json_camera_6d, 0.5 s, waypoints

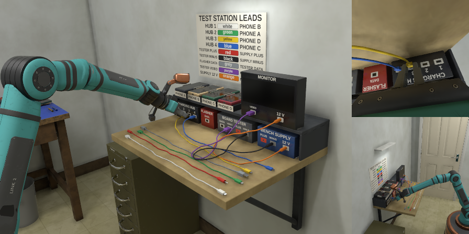R 33 -12 1534, 68 40 62, -58 -22 78, 15. Camera 535, -7 -94 -33
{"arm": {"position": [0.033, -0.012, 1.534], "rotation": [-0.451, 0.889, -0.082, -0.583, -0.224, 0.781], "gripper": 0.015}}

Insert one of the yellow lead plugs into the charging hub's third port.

{"arm": {"position": [0.042, -0.016, 1.541], "rotation": [-0.451, 0.889, -0.081, -0.583, -0.224, 0.781], "gripper": 0.000}}
